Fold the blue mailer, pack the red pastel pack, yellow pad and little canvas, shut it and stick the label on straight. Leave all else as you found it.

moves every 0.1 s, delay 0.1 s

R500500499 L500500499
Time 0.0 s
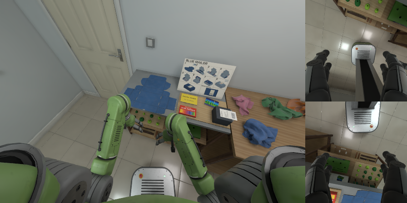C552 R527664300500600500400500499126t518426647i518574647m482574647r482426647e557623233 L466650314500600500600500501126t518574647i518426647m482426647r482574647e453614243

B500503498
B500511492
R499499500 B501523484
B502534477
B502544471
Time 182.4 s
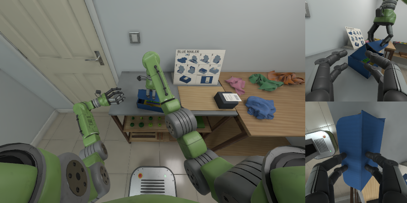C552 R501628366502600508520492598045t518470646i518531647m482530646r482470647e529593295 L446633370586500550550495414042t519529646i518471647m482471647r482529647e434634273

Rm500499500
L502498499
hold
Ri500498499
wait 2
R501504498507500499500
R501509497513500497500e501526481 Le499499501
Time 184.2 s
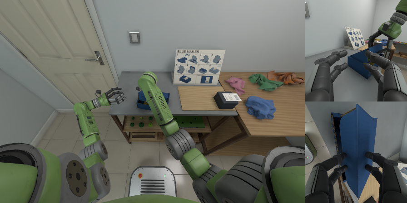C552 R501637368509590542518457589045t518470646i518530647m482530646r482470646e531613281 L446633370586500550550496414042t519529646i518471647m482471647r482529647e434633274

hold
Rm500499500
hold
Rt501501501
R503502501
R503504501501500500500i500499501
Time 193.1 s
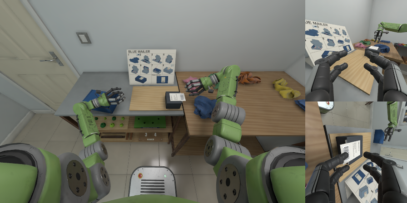C552 R564631377421561500439421500036t518474647i518526647m482526647r482474646e580596307 L445632370586500550550496414042t519529646i518471647m482471647r482529647e432633273

B500492500
hold
hold
hold
hold
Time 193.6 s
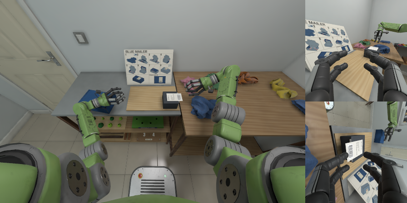C552 R564631377421561499439421500036t518474647i518526647m482526647r482474646e581596307 L446633369586500550550496414042t519529646i518471647m482471647r482529647e434633273

hold
R500511499500500503500
R498523499500500505500
R497528499501500506500
R497527499501500506500
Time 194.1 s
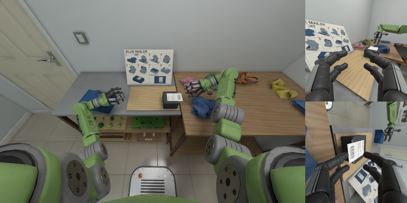C552 R564636377419558499442419500036t518474647i518526647m482526647r482474646e582599307 L446632370586500550550496414042t519529646i518471647m482471647r482529647e434633273

R495527499500500506500
R494524499500500506500
R495515499
hold
hold
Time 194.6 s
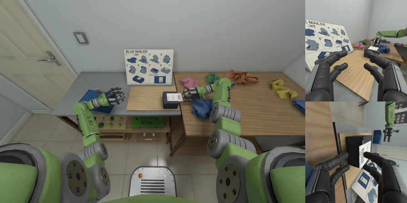C552 R562649377413549498451413500036t518474647i518526647m482526647r482474646e583603309 L446633369586500550550496414042t519529646i518471647m482471647r482529647e434633273

hold
hold
R500498498
hold
hold
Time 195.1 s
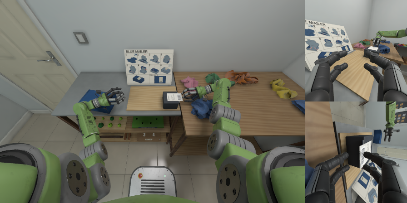C552 R562649377413550499450413500036t518474647i518526647m482526647r482474646e583604309 L446632370586500550550496414042t519529646i518471647m482471647r482529647e434633273

hold
R494498498t500506500i500495500m500495500r500505500
R488497498
R484497498t500506500i500495500m500495500
R485497499t500506500i500495500m500495500r500505500
R491498498t500506500i500495500m500495500
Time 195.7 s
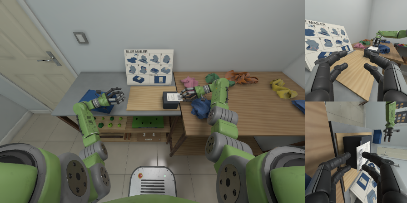C552 R558648377413550499450413500025t518480647i518521647m482521647r482479646e581606307 L446632370586500550550496414042t519529646i518471647m482471647r482529647e434633273

Rt500506500i500495500m500495500r500505500
Rt500506500i500495500m500494500r500505500
Rt500506500i500495500m500495500r500505500
Rt500506500i500495500m500494500r500505500
Rt500506500i500495500m500494500r500505500
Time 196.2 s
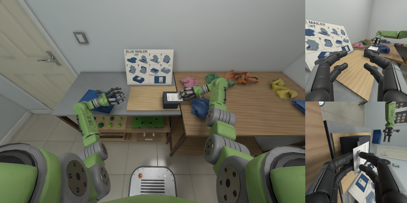C552 R556648377413550499450413500009t518490647i518514647m482514647r482486647e580607307 L446632370586500550550496414042t519529646i518471647m482471647r482529647e434633273

Ri500495500m500494500r500505500
Ri500495500m500494500r500505500
Ri500500499m500499499r500505500
R499498499t500503499i500498499m500497499r500503500
R497494499t500509496i500489496m500488495r500509496
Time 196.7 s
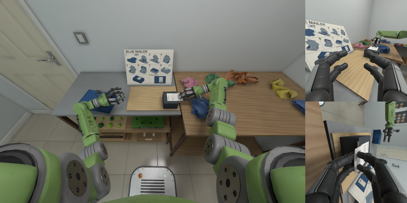C552 R556648377413550499450413500000t518494648i518510647m482509648r482492647e580607307 L446632370586500550550496414042t519529646i518471647m482471647r482529647e434633273

R495488498t500515493i500479491m500479490r500516491
R493482498t501519489i500475486m500473485r500522487
R491479499i500476487m500475486r500520489
R491477499r500520488
R491477498t500516491i500476487
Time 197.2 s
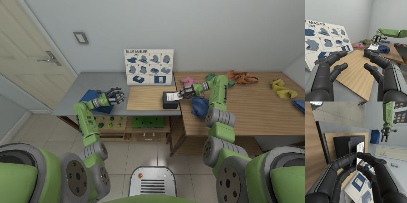C552 R553641377414550499450414500000t518497646i518507646m482506646r482495646e578606306 L446632370586500550550496414042t519529646i518471647m482471647r482529647e434633273

R491476498
R492475499e496494500
R493476499e497494502
R494475499
R496474499
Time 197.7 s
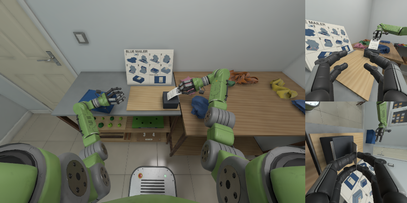C552 R549629377414550499450414500000t518497646i518507646m482505646r482495645e576603305 L446632370586500550550496414042t519529646i518471647m482471647r482529647e434633273

R499474498
R500482498
hold
hold
hold
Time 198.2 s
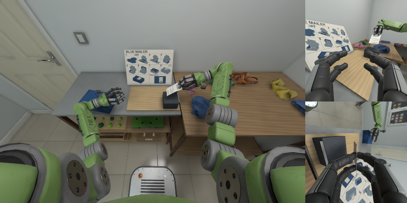C552 R548619377414550499450414500000t518497646i518507646m482505646r482495645e575598305 L446633370586500550550496414042t519529646i518471647m482471647r482529647e434633273

hold
R492500498501510501500 L507499503499505505500t500498500i500504500m500503500r500497500
R485501497502520501500 L515499508498509511500t500495500i500506500m500505500r500495500
R481503496503524502500 L518498510497511513500i500506500m500505500r500495500
R480501496503524502500 L518499509497511513500t500495500i500506500m500505500r500495500
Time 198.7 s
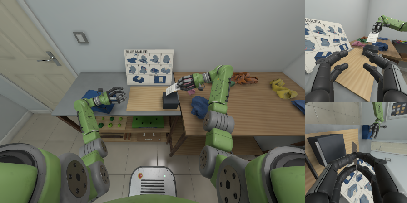C552 R545620376414550512451413506000t518497646i518507646m482505646r482495645e572607298 L449633371589508544545498411037t519526646i518474647m482473647r482526647e433631277

R480502497502524502500 L518499510497511513500t500495500i500506500m500505500r500495500
R481502497502524503500 L518499510497511514500t500495500i500506500m500505500r500495500
R481502497503524503500 L518499510497512514500t500495500i500506500m500505500r500495500
R480502497503523502500 L518498510497512513500t500495500i500506500m500505500r500495500
R480501498502524502500 L519498510498511513500t500495500i500506500m500505500r500495500
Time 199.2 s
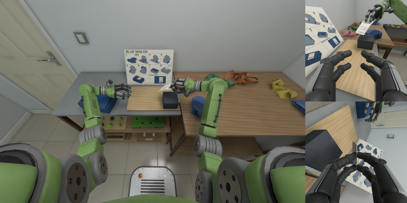C552 R536621377425546547459411521000t518497646i518507646m482505646r482495645e562624277 L458634376592529526527501404021t519519646i518482647m482480647r482520647e432621291

R480502498502524502500 L518499509498510513500t500495500i500506500m500505500r500495500
R481502497503524502500 L511499505498506509500t500496500i500506500m500505500r500495500
R481502497503524502500 L504499501t500495500i500506499m500505500r500495500
R480502498502524502500 Lt500496500i500506499m500505500r500495500
R479502498502524502500 Lt500495500i500505500m500505500r500495500
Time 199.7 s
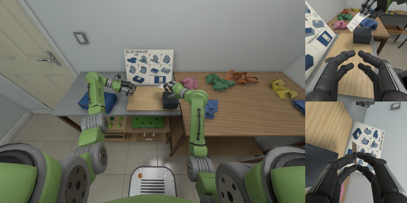C552 R526622377451542576474409533000t518497646i518507646m482505646r482495645e552632259 L466634380588547509510500401005t519512646i518490647m482487647r482512647e434613301

R479503498503524501500i500475486r500520489 Lt500495500i500503500m500505500r500494500
R479504499503524501500 Lm500505500
R479503500502524502500 Lt500497498i500506497m500504498r500495498
R479502500502525502500 Lt500495498i500508497m500506497r500494497
R479502500503525501500 Lr500494497
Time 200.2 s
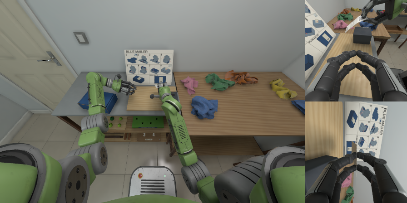C552 R515623377491537592494407537000t518497646i518507646m482505646r482495645e547633255 L466634381588547509511500401000t519507647i518494647m482493647r482506647e435613302

R481501499503523501500 Lm500506498
R489499499502515501500
hold
hold
Lt500496498i500506497m500505498
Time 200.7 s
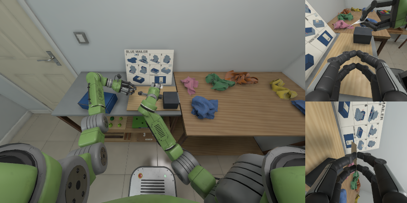C552 R508624377520534592507406533000t518497646i518507646m482505646r482495645e539632262 L466634380588547509511500401000t519506647i518494647m482493647r482506647e435613301

R501499499
R500500499
L500499499r500495498 B500502500
Lt500497498 B500507500
B500515500
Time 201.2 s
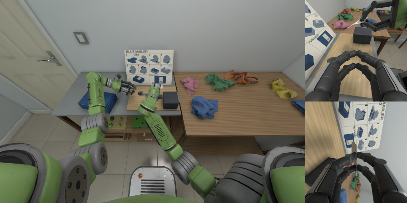C552 R508624377520534592507406533000t518497646i518507646m482505646r482495645e538632262 L466634381588547509511500401000t519507647i518494647m482493647r482506647e434613301

Li500505498 B500523501
Lm500504498r500496498 B499531501
B499538502
B499544502
B499549502
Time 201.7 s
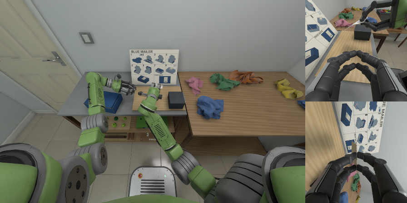C552 R507624377519534592507406533000t518497646i518507646m482505646r482495645e537632262 L465634380588547509511500401000t519507647i518495647m482493646r482506647e434613301

Lt500497498 B499554501
B500558502
Li500504498 B499561502
B499562502
B499563502
